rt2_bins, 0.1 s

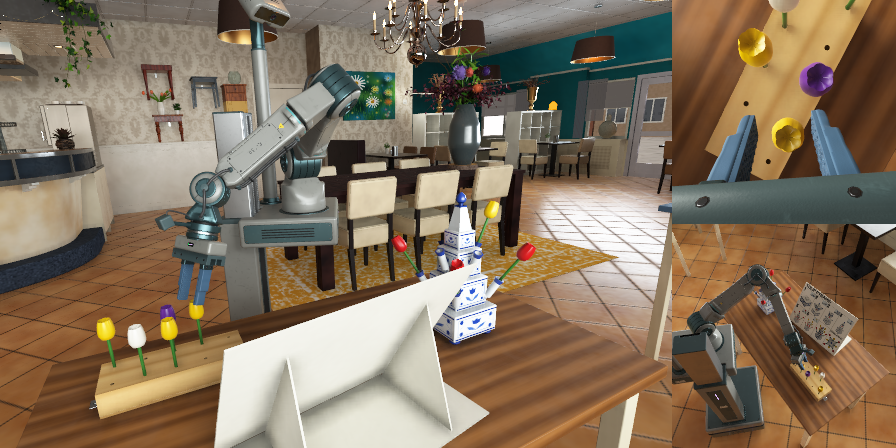R -133 -507 166, -20 -30 -93, -85 53 1, 42. Base. Camera 184 -1215 487, -2 97 -24, 100 1 -4

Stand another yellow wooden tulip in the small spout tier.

0 128 128 117 128 128 128 158 128 128 128
